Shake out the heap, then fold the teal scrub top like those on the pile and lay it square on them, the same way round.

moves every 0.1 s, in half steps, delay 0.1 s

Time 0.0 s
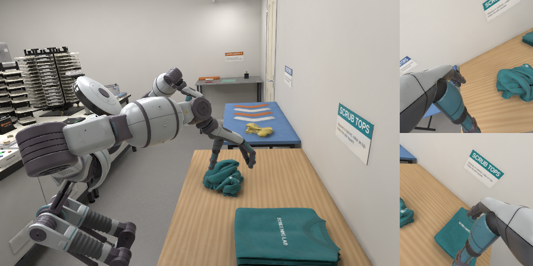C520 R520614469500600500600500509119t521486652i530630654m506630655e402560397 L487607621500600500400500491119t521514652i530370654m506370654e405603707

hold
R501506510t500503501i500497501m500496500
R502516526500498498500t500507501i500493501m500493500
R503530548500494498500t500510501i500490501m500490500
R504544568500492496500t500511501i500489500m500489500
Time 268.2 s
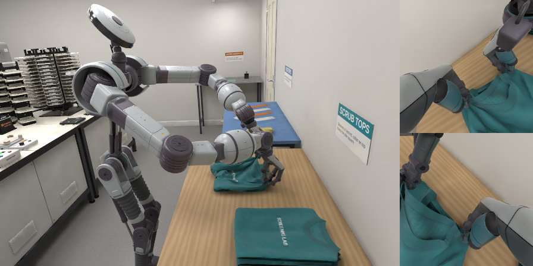C520 R574681543470595497595530509000t522545653i531564655m506561653e469606480 L573664588483599503404483521000t520449653i530438655m507442652e506562687

hold
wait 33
R498496500500496500500 L492492497500506500500
R496490500500490498500 L484480495500512498500
R496482500500484496500 L477466490498520496500
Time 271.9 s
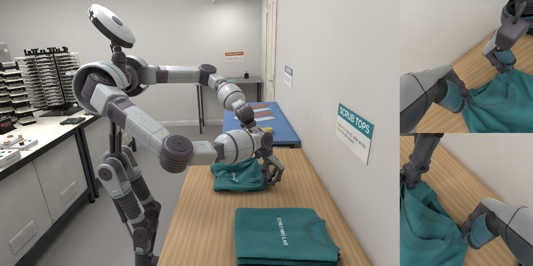C520 R574680543470595497595530511000t522545653i531564655m506561653e469606480 L572663588483599504404483523000t520449653i530438655m507442652e506561687

R494478502502480496500 L469456488498526496500
R492478501502478496500 L465452486498528496500
R492478501502478494500 L465450486498528498500e493466522
R492480501502478494500 L467452486498528498500e493466520
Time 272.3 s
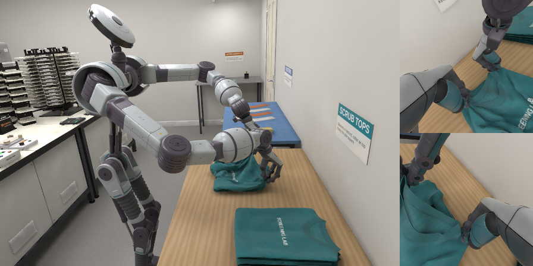C520 R573676543474596494593527524000t522545653i531564655m506561653e468605477 L566655585488599505409486539000t520449653i530438655m507442652e505557692

R492478499502478494500 L469450486496528496500e493468522
R492478499502478496500e495486480 L465454486496528496500e493472522
R492478501502478496500e495486480 L465452488498528498500
R492474501502478494500e493486484 L467450486498528498500
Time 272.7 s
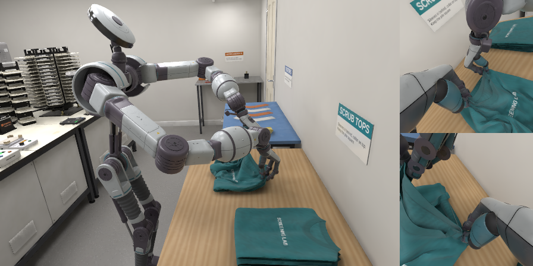C520 R571672543479597491589523539000t522545653i531564655m506561653e466603473 L559645582492599506418490557000t520449653i530438655m507442652e504551696

R492476499502480494500e491490483 L469450486496528498500
R490476499502480496500 L467452484494526498500
R488476501502480496500 L469450484494526498500
R488472501504480496500 L471450484494526496500
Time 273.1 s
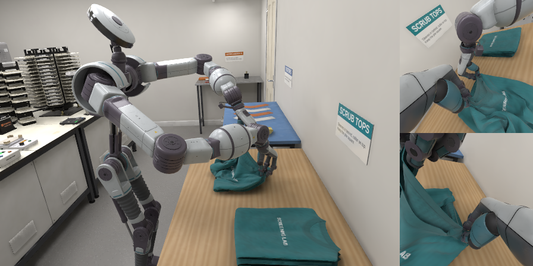C520 R570667543484598490583519552000t522545653i531564655m506561653e465600470 L552635579495600505430493571000t520449653i530438655m507442652e502545699

R490472501504482496500 L473448484494526496500
R488476501504482498500 L469450484494526498500
R488478501502482498500 L471450484496524498500e493474510
R492480499502484496500 L477460488496520498500e493478508
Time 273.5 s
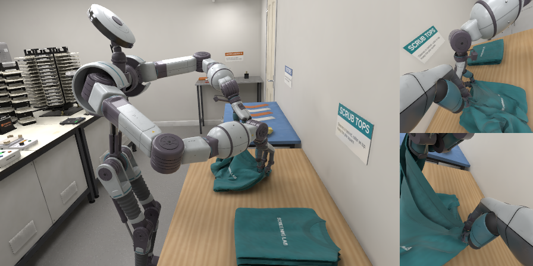C520 R567661543488599490576516563000t522545653i531564655m506561653e463599466 L547625575499600501444498583000t520449652i530438655m507442652e500542702

R494486500502488498500 L485470491496516500500
R496494498 L490486497
R500500500500498500500 L496494500
L500498500500500500500
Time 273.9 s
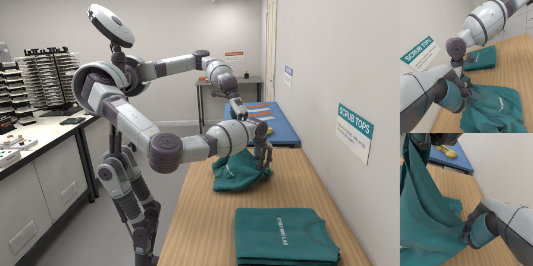C520 R566659543490599490572514568000t522545653i531564655m506561653e462598465 L544620574500600500452500588000t520448652i530437655m507442652e499539703

hold
L500498500
hold
hold
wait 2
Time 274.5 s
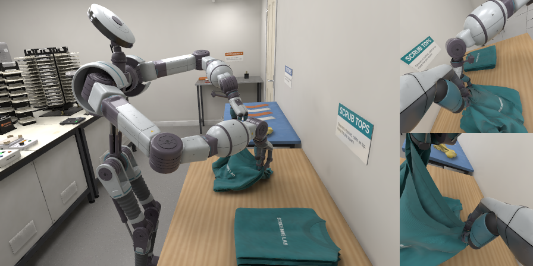C520 R567659543490599490572514568000t522545653i531564655m506561653e462598465 L544620574500600500452500588000t521448652i530436655m507442652e499539703

Lt505467484
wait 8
Rt503533486i497476489m501493496
Rt501515494i499493496m500506499
Rt499492499i499515499m500519501
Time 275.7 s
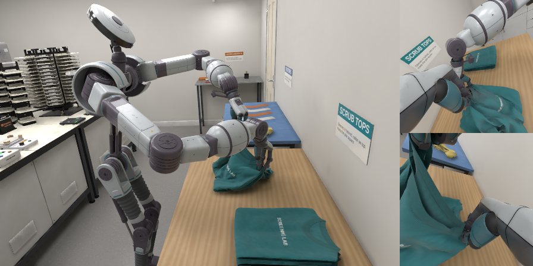C520 R567659543490599490572514568000t523545653i531564655m506562653e462598465 L544620574500600500452500588000t520447652i531435656m507442653e499539703

Rt499482500i499523500m499523501
Rt499478501i498523499m500523501
Rm500512501
Rt500495501i500505500
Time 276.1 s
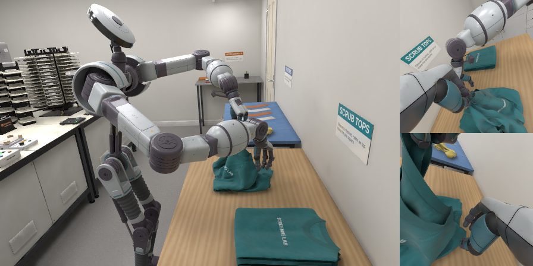C520 R567659543490599490572514568037t521529653i530586655m506587654e462598465 L544620574500600500452500588000t520447652i531436656m507442653e499539703

Rm500500501
Rt500502500m500499500
Ri500499500
Rt500501500
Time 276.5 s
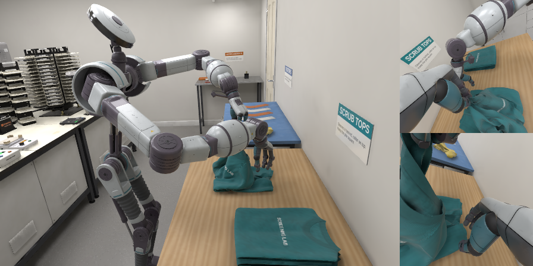C520 R567659543490599490572514568041t521527653i530589655m506589655e462598465 L544620574500600500452500588000t520447652i531436656m507442653e499539703

hold
hold
hold
R499492490502498498500 L500488502
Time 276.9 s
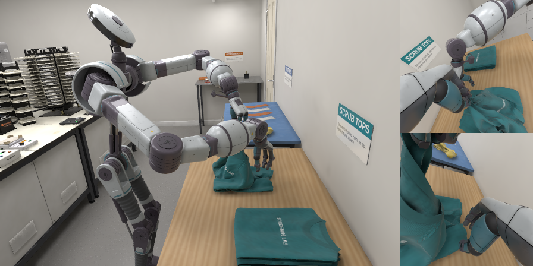C520 R567659543490599490572514568040t521528653i530588655m506588654e462598465 L544620574500600500452500588000t520447652i531436656m507442653e499539703

R500484476504494496500 L500474504
R501474460508490493500 L499456508
R499470452510486493500 L497448508
R499466446511486491500 L497442510e489468511
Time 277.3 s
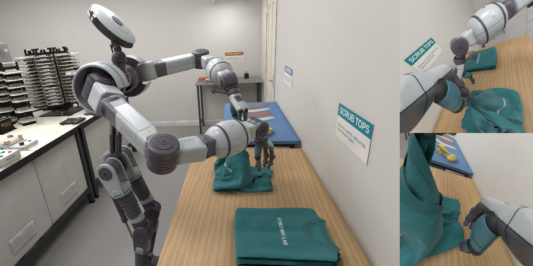C520 R567655538494600494568509572040t521528653i530588655m506588654e459597462 L544614575500600500452500588000t520447652i531436656m507442653e498537705

R499464448511486491500t500498500i500501500m500501500 L497440510e489466511
R485470453513488491500t500495500i500505500m500505500 L499438512e487468513
R471474460517488489500t500492500i500508500m500508500 L497440510e489472511
R456476465519486487500t500492500i500508500m500509500 L495438508e489472509
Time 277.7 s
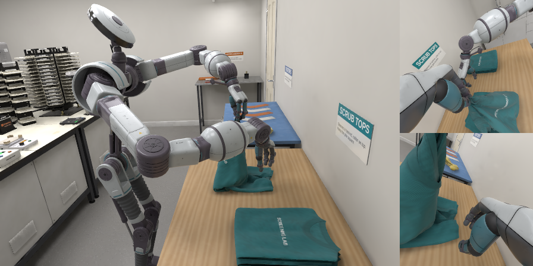C520 R565649529501600502561498579046t521525653i530591655m506591654e453595455 L543602577500600499452501588000t520447652i531436656m507442653e496531707

R448480465521486489500t500494500 L492438507e490472507
R446480466521486489500 L493438508
R448480469521488489500 L493438508
R448482471521488489500 L495440510
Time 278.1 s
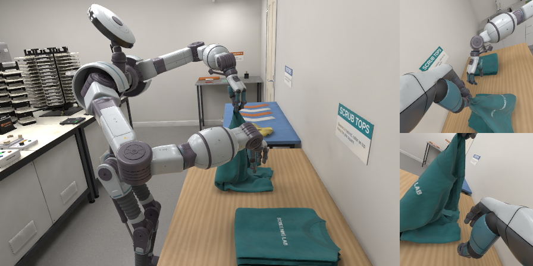C520 R556644522509598516553482583059t521518653i530597655m506599654e439596446 L542589578500600499452501588000t520447652i531436656m507442653e493525709

R448482469521486489500 L495440510
R448482469521486489500 L493438508e488470503
R448482469521486489500 L494440506502500500500
R458486475519490491500 L494448506
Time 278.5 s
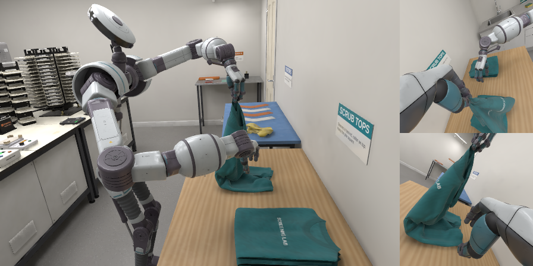C520 R546640517515594530543466584060t521518653i530598655m506599654e426598440 L541577580500600499452501588000t520447652i531436656m507442653e491521711

R467492482512492493500e465500488 L496466504
R484498493 L500482504
R496498496502498500500
hold
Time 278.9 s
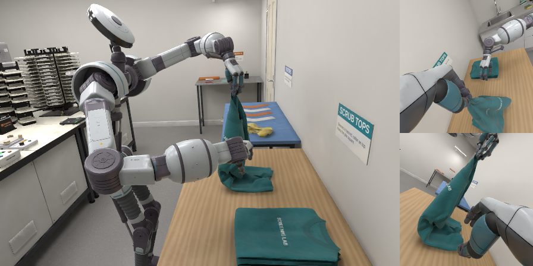C520 R540638514518591538537458583060t521518653i530598655m506599654e418598437 L540570581500600500452500588000t520447652i531436656m507442653e490517712

hold
R500498500
R500498500
hold
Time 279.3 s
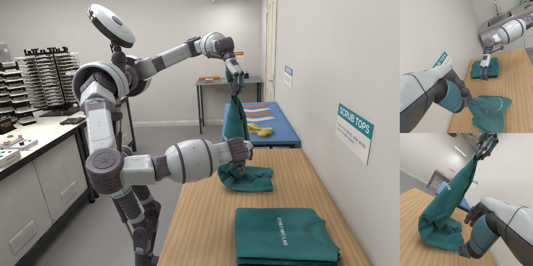C520 R540638514517591538537458583060t521518653i530598655m506599654e418598437 L540570581500600500452500588000t520447652i531436656m507442653e490517712

L500500500
R500500500
hold
R498500500
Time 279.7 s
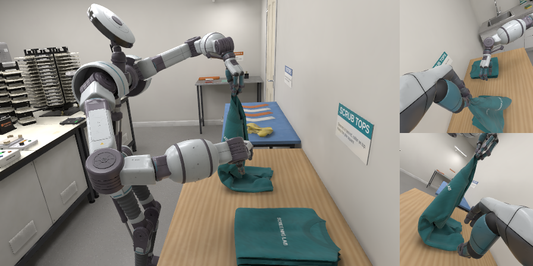C520 R540638514517591538537458583060t521518653i530598655m506599654e418598437 L540570581500600500452500588000t520447652i531436656m507442653e490517712

hold
hold
hold
hold
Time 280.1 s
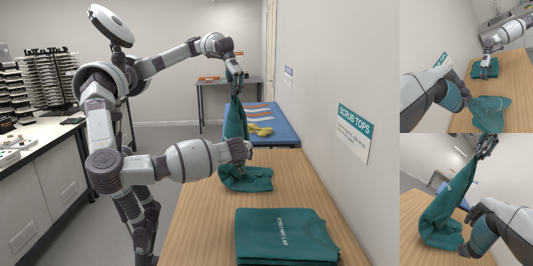C520 R540638514517591538537458583060t521518653i530598655m506599654e418598437 L540570581500600500452500588000t520447652i531436656m507442653e490517712

hold
hold
hold
hold
L512498497
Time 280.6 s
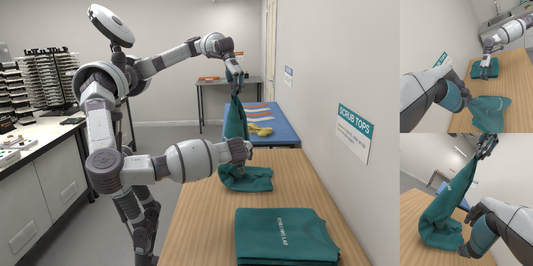C520 R540638514517591538537458583060t521518653i530598655m506599654e418598437 L540570581500600500452500588000t520447652i531436656m507442653e490517712

L530496494
L551494489
L565494486e520502469
L573494485e522500463
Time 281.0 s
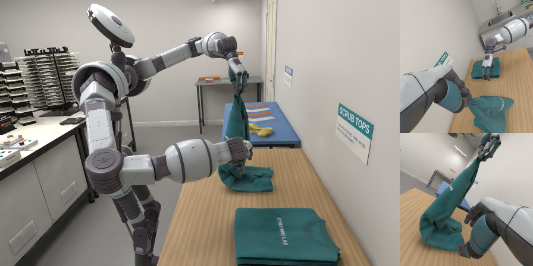C520 R540638514517591538537458583060t521518653i530598655m506599654e418598437 L545570580500600500452500588000t520447652i531436656m507442653e492518709

L573492485e525504462
L571494487e525506462
L569498486e523508461
L569510488e522512463
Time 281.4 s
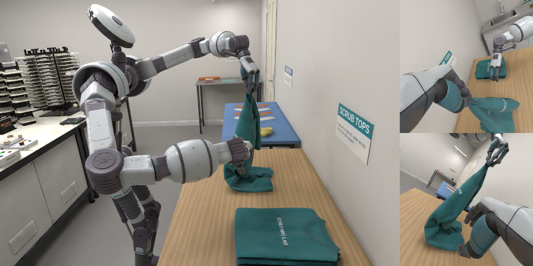C520 R540638514517591538537458583060t521518653i530598655m506599654e418598437 L560569577499600500452500588000t520447652i531436656m507442653e497519701

L565526488e522520465
L565538490e522524465
L561534490
L541538493
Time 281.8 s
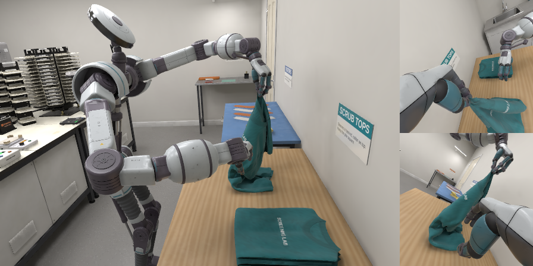C520 R540638514517591538537458583060t521518653i530598655m506599654e418598437 L573573575499600500452500588000t520447652i531436656m507442653e501523694

L514556497500502500500
L490562503500504500500
L478562507498504498500e497524520
L471566508498504498500e495522522
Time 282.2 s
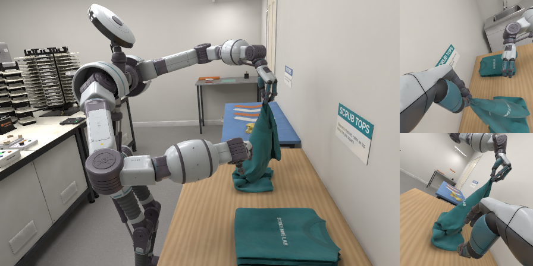C520 R540638514517591538537458583060t521518653i530598655m506599654e418598437 L578583574499600500453499588000t520447652i531436656m507442653e504529691

L470568506500504500500e495526520
L470568504500504500500e497528518
L468566504500504500500e497526518
L463562508500504500500e495524522
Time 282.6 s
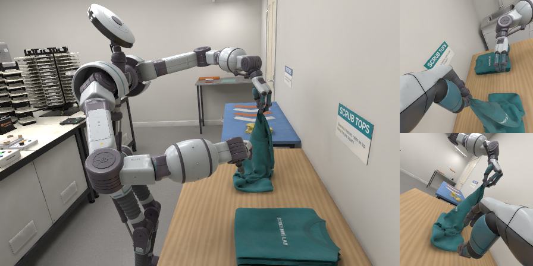C520 R540638514517591538537458583060t521518653i530598655m506599654e418598437 L572596575500600500456500590000t520447652i531436656m507442653e503533695

L457556509500504500500e490522523
L455556511500504500500e490520523
L453556511e490520523
L453560509500504502500e491522521
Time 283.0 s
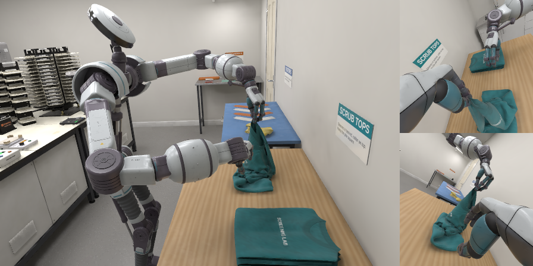C520 R540638514517591538537458583060t521518653i530598655m506599654e418598437 L564608577501600500458500591000t520447652i531436656m507442653e501538700

L453556507e491520519
L455552507500504500500e491518519
L453558511e493522520
L453560511500504502500e493524518
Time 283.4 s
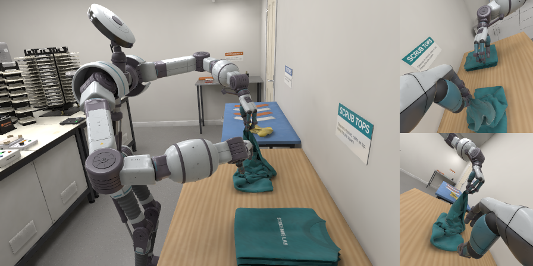C520 R540638514517591538537458583060t521518653i530598655m506599654e418598437 L555620579500600500460500592000t520447652i531436655m507442653e499542704

L455554509e491522515
L455554509500504500500e491522513
L453558509e491524513
L453558509500504500500e493526514
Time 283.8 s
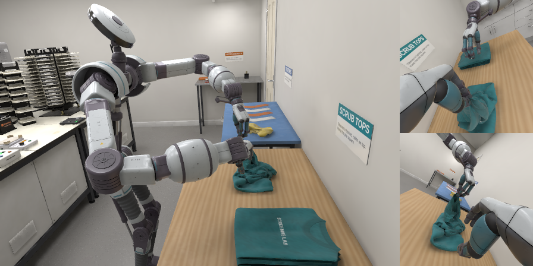C520 R540637514517591538537458583060t521518653i530598655m506599654e418598437 L546631581500600500462500592000t520447652i531436655m507442653e497546707

L453554509e491526513
L451554509500504500500e491528513
L451552511500504500500e491528515
L451552511500504500500e491528515
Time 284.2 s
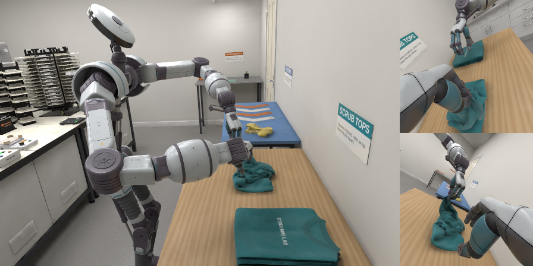C520 R540638514517591538537458583060t521518653i530598655m506599654e418598437 L536643582500600500464500593000t520447652i531436655m507442653e496552710

L449554511500504502500e489532513
L451550509498504500500e487530513
L449552511500504500500e487532513
L449556513500504500500e489538513
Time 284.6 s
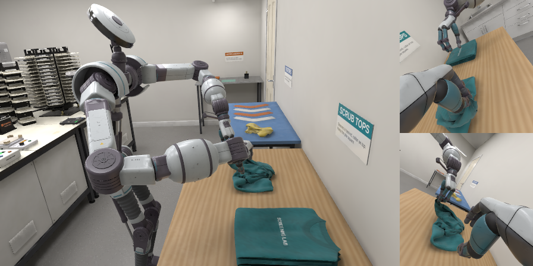C520 R540637514518591538537458583060t521518653i530598655m506599654e418597437 L526653584500600500466500594000t520447652i531436655m507442653e494558713

L451552511500504500500
L449552511500504502500
L449550509500504500500
L449550509500504500500
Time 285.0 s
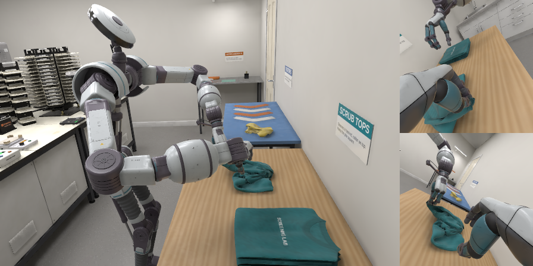C520 R540638514517591538537458583060t521518653i530598655m506599654e418598437 L516665586500600500469500595000t520447652i531436655m507442653e491566715

L451550509500506500500
L459542507
L470532506500504500500
L484516503
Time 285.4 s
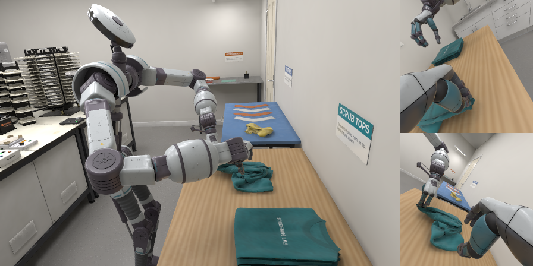C520 R540638514517591538537458583060t521518653i530598655m506599654e418598437 L506674588500600500472500596000t520447652i531436655m507442653e488574717

hold
hold
L500500500
hold
hold
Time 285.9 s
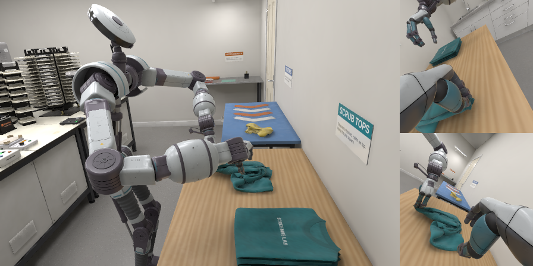C520 R540638514517591538537458583060t521518653i530598655m506599654e418598437 L504676589500600500473500596000t520447652i531436655m507442653e487575717

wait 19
L498512502
L494524502
L492530501e498514494
L494526500t506469485
L498516500t504480491i498517492m500499498
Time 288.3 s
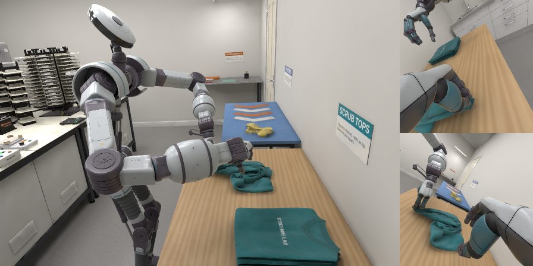C520 R540638514517591538537458583060t521518653i530598655m506599654e418598437 L503680589500600500473500596000t520447652i531436655m507442653e487578717

Lt502504499i499496498m499487501
Lt501522502i500482500m499480502
Lt502525502i501479499m499476503
Lt502522501i500481499
